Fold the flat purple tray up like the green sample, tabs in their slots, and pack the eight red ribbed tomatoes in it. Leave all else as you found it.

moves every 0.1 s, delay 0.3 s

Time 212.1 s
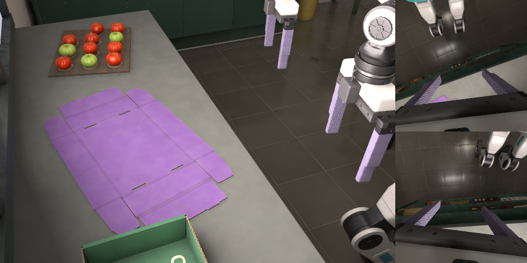C540 R557637502500600500514500401128e619586541 L573629388500600500513500401128e626573336

hold
B500500497
B500500490
B500500479
R500500501 L500500501 B500500469
B500500459
R501500501 L500500501 B500500450
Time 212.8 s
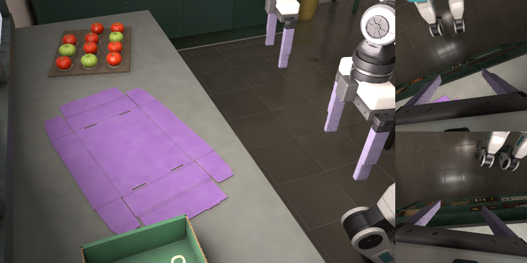C540 R560637506500600500511500401128e623586543 L572629392500600500510500401128e623573338

B500500443
B500500436
B500500430
R500500501 L500500501 B500500426
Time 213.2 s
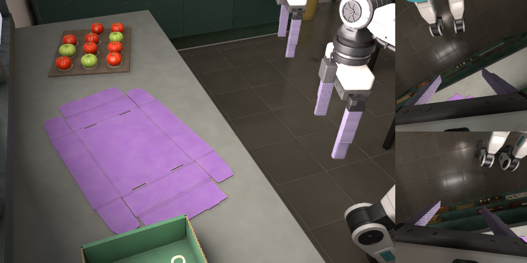C540 R570637521500600500498500400128e635586549 L568629406500600500498500400128e614573345

B500500423
B500500421
B500500421
B500500422
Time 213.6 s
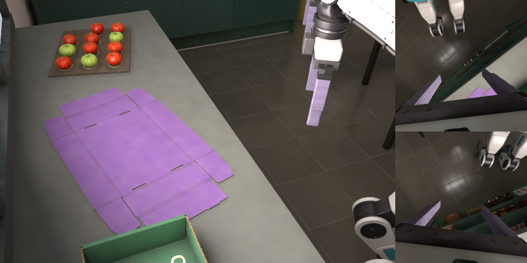C540 R593637544500600500477500403128e661586557 L566629432500600500477500403128e598573362

B500500424
B500500428
B500500434
R500500499 B500500440
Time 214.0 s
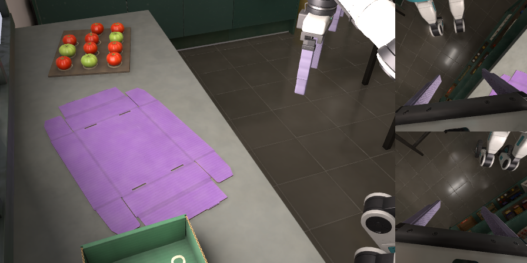C540 R627637565500600500452500412128e700586559 L571629464500600500452500413128e583573391

B500500448
B500500456
R499500500 L499500499 B500500465
B500500475
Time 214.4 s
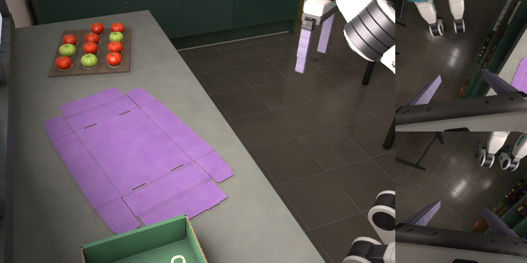C540 R650637573500600500438500422128e719586556 L579629483500600500438500422128e578573407

B500500486
R498500499 L499500499 B501500495
B507500499
R499500500 B516500500
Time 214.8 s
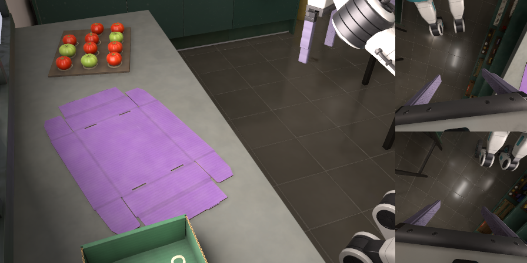C540 R664637576500600500430500428128e733586551 L584629493500600500430500428128e576573419

B526500500
B536500500
B545500500
B552500500
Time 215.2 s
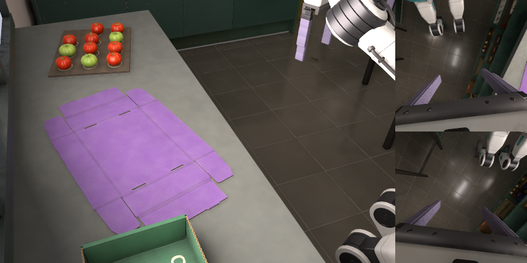C540 R661636579500600500430500428128e731586553 L581629496500600500430500429128e574573422

B557500499
B562500499
B565500499
B567500500
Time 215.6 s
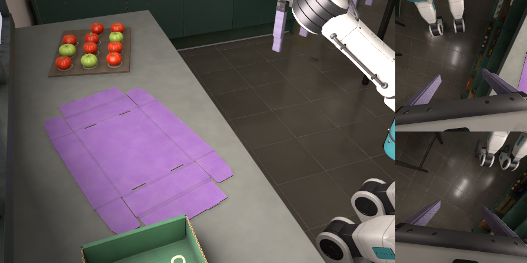C540 R647637593500600500430500428128e718586566 L566629511500600500430500429128e560573435

B567500500
B566500499
B563500499
B559500500
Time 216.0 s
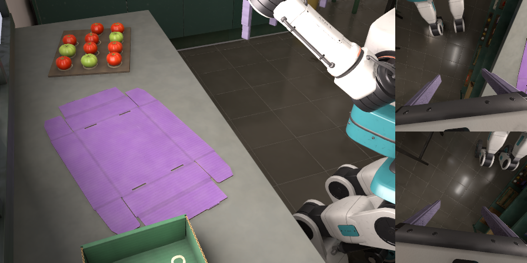C540 R626637613500600500430500429128e698586586 L546629531500600500430500429128e540573455

B553500500
B546500500
B537500499
B528500499
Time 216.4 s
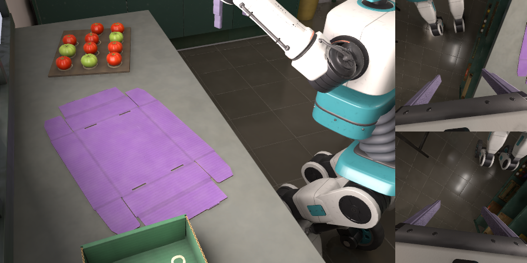C540 R607637632500600500430500429128e678586605 L527629550500600500430500429128e520573474

B519500500
B509500501
B502500503
B499500510
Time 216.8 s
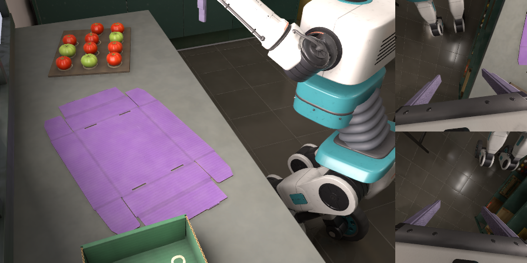C540 R597637643500600500430500429128e666586617 L516629561500600500430500429128e508573487

B500500520
B500500530
R499500500 L499500499 B501500539
B501500547
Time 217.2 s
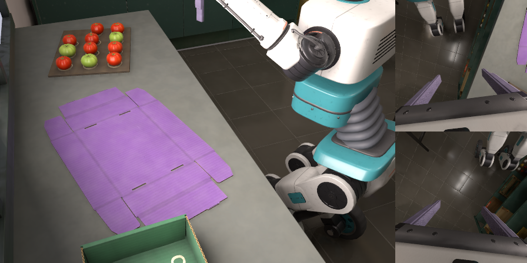C540 R593637643500600500431500427128e663586619 L514629560500600500431500427128e507573487

R499500500 B500500554
R499500500 B500500561
B500500567
B500500572
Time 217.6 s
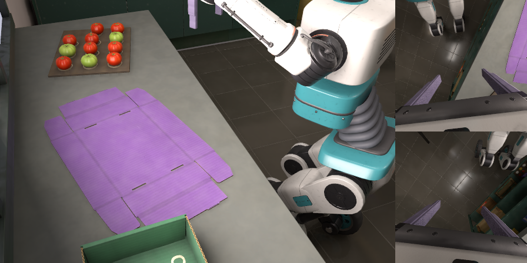C540 R571637638500600500443500418128e643586625 L506629544500600500443500418128e510573469

R499500500 L500500499 B500500576
L500500499 B500500578
B500500580
B500500581
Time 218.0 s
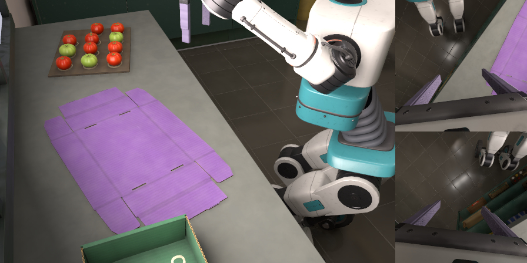C540 R546637627500600500459500409128e623586628 L499629522500600500459500409128e515573453

B500500580
B500500578
B500500575
B500500571
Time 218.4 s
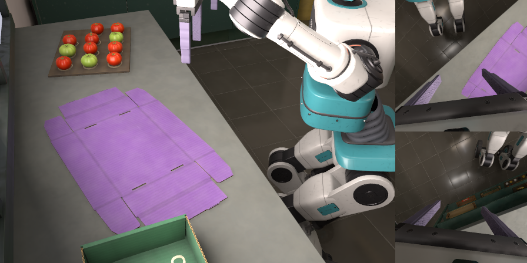C540 R516637606501600500483500402128e591586625 L496629493500600500482500402128e529573429

B500500565
R501500500 B500500559
B500500553
B500500545
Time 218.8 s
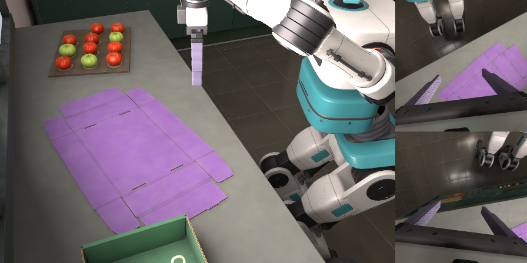C540 R494637581500600500505500400128e562586616 L501629466500600500505500400128e547573411

R500500501 L500500501 B500500536
B500500527
B500500518
R500500501 B500500509
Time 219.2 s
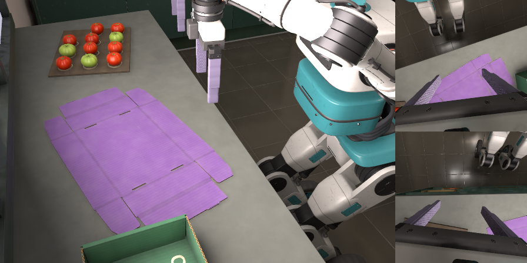C540 R483637561500600501520500402128e544586605 L507629448500600500520500402128e562573401

L499500501
hold
hold
hold
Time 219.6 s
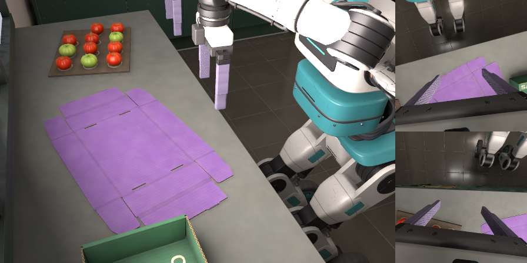C540 R480637555500600500525500403128e537586601 L509629444500600500525500403128e568573398

R500502488497509499500 L496503493500493501460
R500505474494519497500 L491507485500485501460
R499509459491529496500 L488509481501482501460
R498511448489537495500 L488509480501481502500
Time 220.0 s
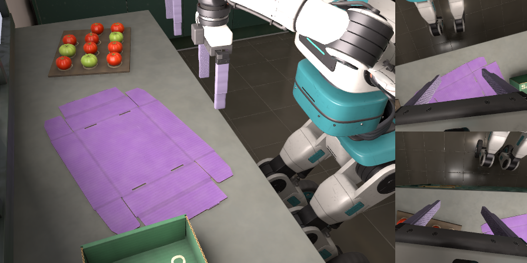C540 R481637555500600500523500403128e538586601 L509629444500600500526500403128e567573398

R498511444488540494500e491498487 L489509480501480502460
R497510443487541494500e493497488 L488509480501480502460
R496510443487542495500e494498490 L488509480500481502460
R496511444487542495500e494499491 L488509480500480502460
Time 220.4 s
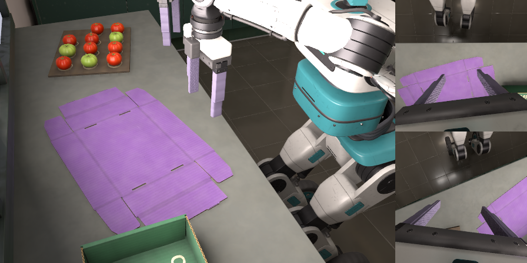C540 R480641533503598483468484406128e533586595 L503633434497600501555502416088e569575395

R496511444487541494500e495497490 L487509478501478502460
R495511444486541494500e495494486 L485511475501476503460
R494510445487541495500e495489481 L480515467501468504460
R494509446487541495500e495485475 L476518459501461504469
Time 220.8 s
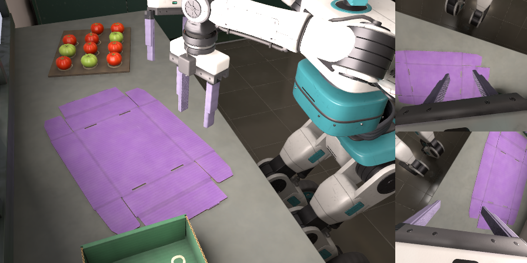C540 R479645511496594467423476441128e531585591 L499637427495600500575504434061e569577393

R494510447487540495500e497480467 L475519456501458504500
R494510449487540496500e499476457 L475519457501458504500
R494509451488539496500e503472447 L475519458501459504500
R495509452488538495500e508472436 L476518458501460504500
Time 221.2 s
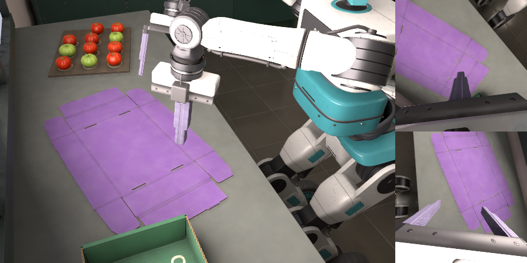C540 R476651485477587457403479509128e528578578 L488645409490599498599510488000e568581391

R495510453488537495500 L480515464500465503500
R494512455488537496500 L484512472500473503500
R496516467491528497500 L490507483500483502500
R498522484496513499500e502506468 L496503493
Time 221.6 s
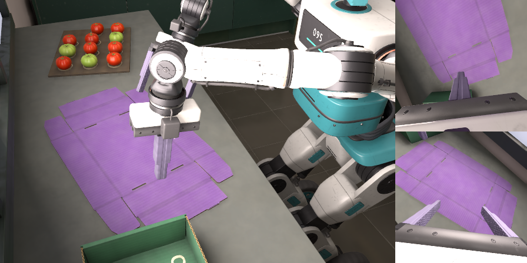C540 R474655466462583460419491558128e529569559 L479652393488599493591514540000e563586392

R499519497e495509490 L499500500
R500509500e497504498
Re499500500
hold
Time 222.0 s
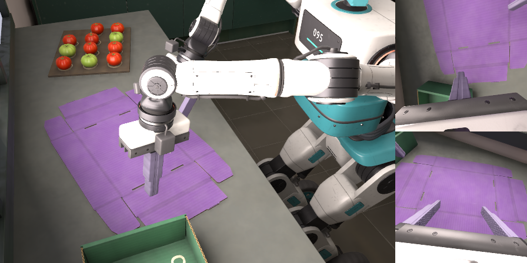C540 R473663455453581466442500581128e534567535 L476654386488599491580515558000e559590395

hold
R500504500
R500509500e497505498
R500512500e495507498
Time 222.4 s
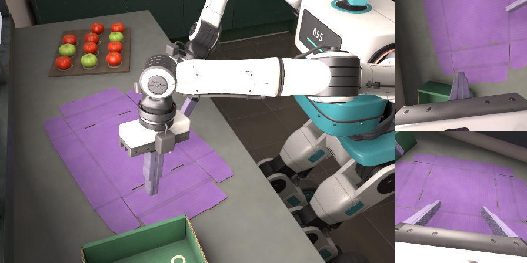C540 R473664455452581466442500581128e533568535 L476654387488599491580515557000e559590395

R500513500e494508499
R500512500e494508499
R500511500e494508500
R504509502e495505503 L500503500
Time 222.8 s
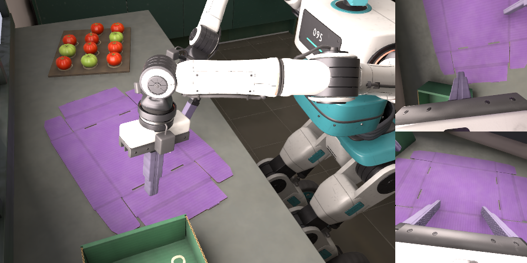C540 R473668455453581466442500581128e531570534 L476654387488599491580515557000e559590395

R511509505e495503508 L500508500
R522510510e496501514 L500512500
R532510515e495501520 L500512500
R540510519e492505526 L500512500
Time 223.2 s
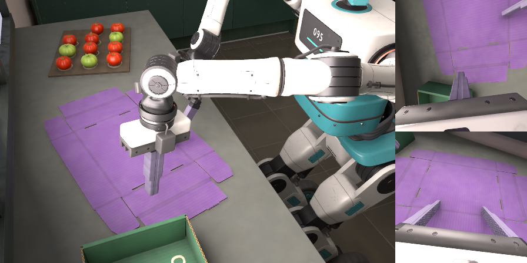C540 R473669455451580465442500581128e530572535 L476655387487599491580515557000e559590395

R543510520e488511529 L500512500
R543510520e491510524 L500512500
R541510519 L500511500
R534510516502500497500 L500509500
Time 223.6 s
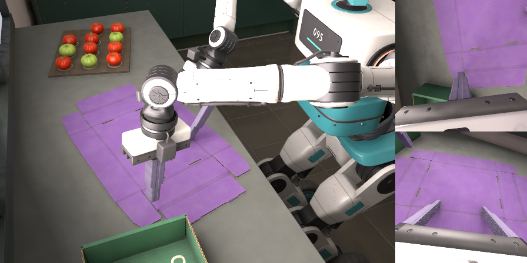C540 R489669462450579465442500581128e527572547 L476661387488599491581515557000e560592393

R525510512
R515510508
R508510505
hold
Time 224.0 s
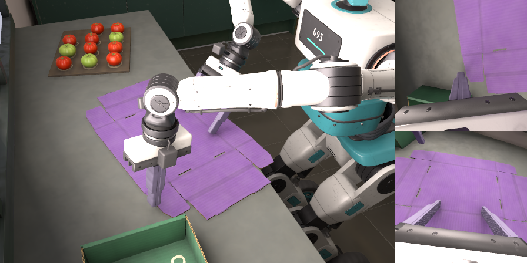C540 R501669467450579464442500581128e527572551 L477664387487599491580515557000e560593392

hold
hold
hold
hold
L499501499
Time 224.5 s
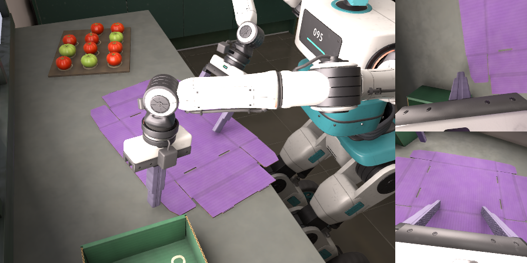C540 R503669468450579465442500581128e527571552 L477664387487599491580515557000e560593392

hold
L499501500
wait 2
R502501502 L499509501
R500494501502500497500 L499517502
R487492492504500494500 L502518503501500499500
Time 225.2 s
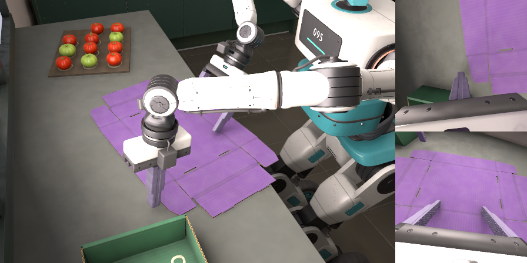C540 R503669468451579465442500581128e527571552 L476664387487599491580515557000e560593393

R476494483507500491500 L505513504502500498500
R471498479508500490500 L507508505502500497500
R473501481507500490500 L508504505503500496500
R483506488504500493500e492515485 L507503505
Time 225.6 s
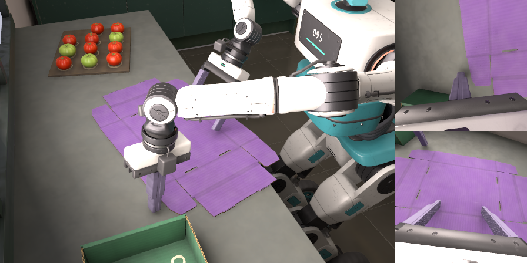C540 R500667466456584469442500581128e528571550 L477670388488599492581514557000e559596392

R492511494e496508490
R497509498500500500500
R499505500
R500504501500498500500 L506503501500498499500
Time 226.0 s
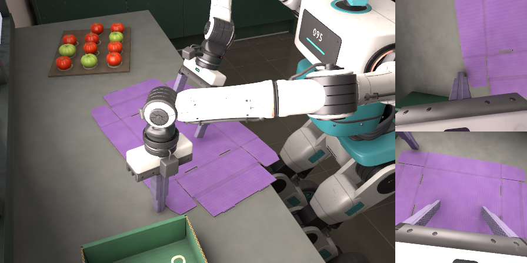C540 R491668460467591476442500582128e524577544 L479671389492599494581510558000e559596392

R501504502500496500500 L512503502500496499500
R503504503500494500500 L520503502501494499500e515495484
R504504504500492500500 L527503502501492499500e520497478
R505504505500489499500 L535503504501489499500
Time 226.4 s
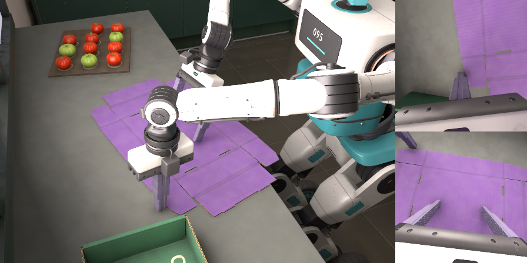C540 R490670459467591476441500581128e524578543 L480671389492600494581510558000e560595391

R506504507501486499500 L542503506501487499500
R507504508501484500500 L549503510501484498500e532496475
R507504509500482500500 L553503514501482498500e533499476
R507504510500481500500 L554503518501481498500
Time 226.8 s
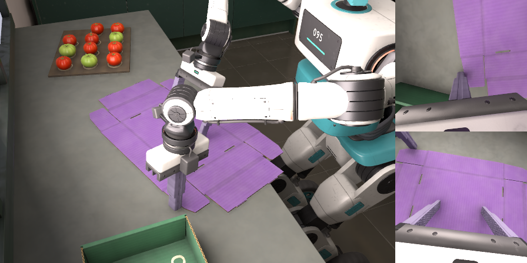C540 R492669461470591472432500574128e523579548 L490671390492599494573510568000e569592383

R506504510500481500500 L553503521501481497500
R506504510500481500500 L551503525501482497500e522503487
R505504510500482500500 L549503529501482498500e519505489
R504504511501482500500 L546503532501481498500e513500494
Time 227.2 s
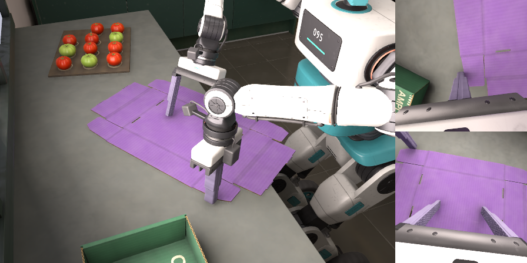C540 R495669464478591465416500554128e521582557 L511671396493599492553511584000e583590373

R503504511501481500500 L545503534501481498500e508495499
R502504511500481500500 L542504538502481498500e501493503
R502504512500481500500 L540505541502481498500e494491507
R501504512501481500500 L537508545502482498500e485489512
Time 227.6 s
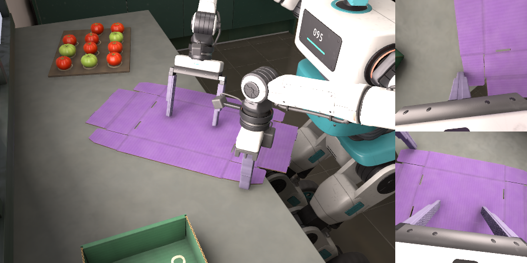C540 R497669469490591461403500525128e519589567 L533671409496599490525511596000e593589368

R500504511501482500500 L533509547502482498500e478487517
R499504511500482500500 L527505547501482499500e472483523
R499504512500482500500 L523501548501482499500e470481530
R498504511500483500500 L519500547501482499500
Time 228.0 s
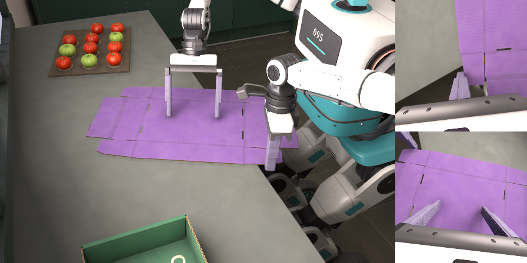C540 R498669473500591459400500500128e518594571 L548672424499599490501510600000e590586371

R498504509501484500500 L515500543501484500500
R498504506501488500500 L510500533501488500500
R499504504500492500500 L506500522502492499500
R500504502500496500500 L502500511502496500500
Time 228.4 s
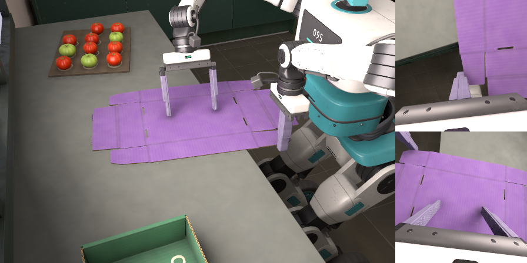C540 R497669478511591460403500474128e517599574 L558674444502600490474510596000e577577384

L500500503501499500500
L499500500
hold
R500505501 L499501498
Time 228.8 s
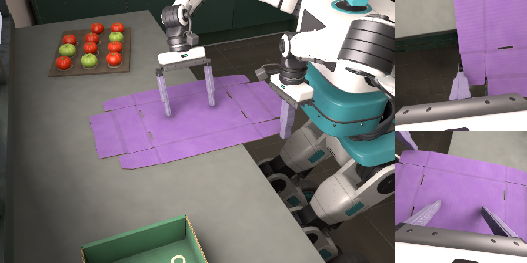C540 R496669479516591462408500461128e517601573 L562674454503600492462509592000e571574393

R500507501 L502501491
R500509501 L505500483501500500500
R500512501 L500500483506500502500
R500515501 L493500488511500505500
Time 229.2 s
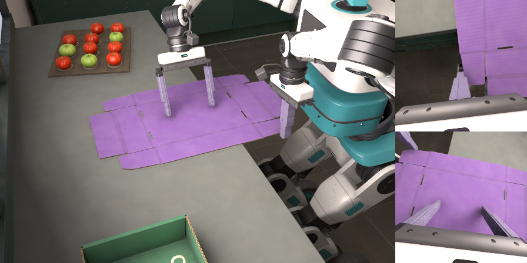C540 R496669479516591462408500461128e517601573 L562674454503600492462509592000e572575391

L489499491514501506500
L486499494515501506500
L484499495516501506500
L484498496516501506500e539529473
